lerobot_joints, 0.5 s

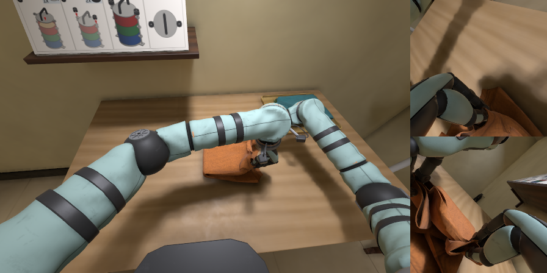R joints 36 48 -15 85 134 -89 -44, 514 -215 847, 5 42 -91, 10 90 42, 0, tips 13 30 105, 18 43 105, 4 42 106. L joints 89 -7 -65 62 101 -98 17, 390 -202 847, 4 42 -91, 9 90 42, 0, tips 11 -32 105, 16 -41 105, 3 -43 105. Torso joints 199. Base. Head -5 42. Camera 170 -10 1311, 61 -6 -79, -9 -100 1
{"right_j1.pos": 36.5, "right_j2.pos": 47.7, "right_j3.pos": -14.8, "right_j4.pos": 85.0, "right_j5.pos": 134.5, "right_j6.pos": -88.8, "right_j7.pos": -43.6, "right_grip.pos": 1, "right_thumb_x.pos": 12.5, "right_thumb_y.pos": 29.6, "right_thumb_z.pos": 104.8, "right_index_x.pos": 17.5, "right_index_y.pos": 43.4, "right_index_z.pos": 105.4, "right_middle_x.pos": 3.9, "right_middle_y.pos": 41.9, "right_middle_z.pos": 106.4, "left_j1.pos": 89.3, "left_j2.pos": -6.7, "left_j3.pos": -65.1, "left_j4.pos": 62.4, "left_j5.pos": 101.2, "left_j6.pos": -98.3, "left_j7.pos": 17.3, "left_grip.pos": 0, "left_thumb_x.pos": 10.7, "left_thumb_y.pos": -32.0, "left_thumb_z.pos": 105.2, "left_index_x.pos": 15.8, "left_index_y.pos": -40.9, "left_index_z.pos": 104.9, "left_middle_x.pos": 3.1, "left_middle_y.pos": -43.1, "left_middle_z.pos": 105.4, "t1.pos": 198.6, "forward.pos": 0.0, "left.pos": 0.0, "turn_left.pos": 0.0, "pan.pos": -5.1, "tilt.pos": 42.0}

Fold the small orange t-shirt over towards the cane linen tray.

{"right_j1.pos": 34.4, "right_j2.pos": 47.7, "right_j3.pos": -14.0, "right_j4.pos": 85.1, "right_j5.pos": 134.1, "right_j6.pos": -88.3, "right_j7.pos": -45.0, "right_grip.pos": 0, "right_thumb_x.pos": 13.5, "right_thumb_y.pos": 43.9, "right_thumb_z.pos": 99.9, "right_index_x.pos": 17.0, "right_index_y.pos": 34.6, "right_index_z.pos": 101.7, "right_middle_x.pos": 4.1, "right_middle_y.pos": 34.3, "right_middle_z.pos": 102.4, "left_j1.pos": 91.6, "left_j2.pos": -7.1, "left_j3.pos": -69.9, "left_j4.pos": 60.8, "left_j5.pos": 103.4, "left_j6.pos": -93.2, "left_j7.pos": 14.8, "left_grip.pos": 0, "left_thumb_x.pos": 13.9, "left_thumb_y.pos": -48.0, "left_thumb_z.pos": 99.7, "left_index_x.pos": 16.2, "left_index_y.pos": -31.1, "left_index_z.pos": 101.5, "left_middle_x.pos": 3.6, "left_middle_y.pos": -40.2, "left_middle_z.pos": 103.2, "t1.pos": 198.3, "forward.pos": 0.0, "left.pos": 0.1, "turn_left.pos": 0.0, "pan.pos": -5.0, "tilt.pos": 42.0}
